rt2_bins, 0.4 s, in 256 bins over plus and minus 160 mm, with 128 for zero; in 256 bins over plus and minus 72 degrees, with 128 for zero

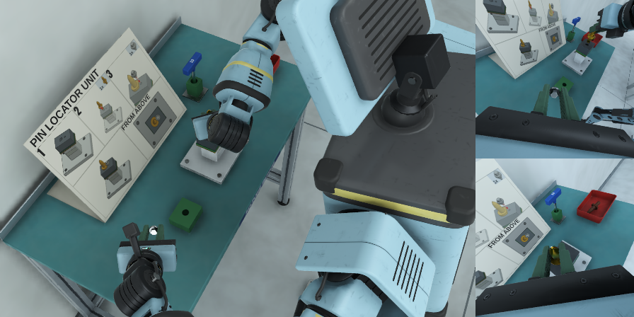R 466 -77 1035, 53 -55 -64, -73 -69 0, 17. L 439 257 1033, 38 -73 -57, -89 -45 -1, 21. Base. Camera 87 589 2023, 22 -49 -84, -91 -41 0

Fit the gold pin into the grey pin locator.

0 128 128 124 128 128 128 255 128 128 128 128 128 128 255 128 128 128
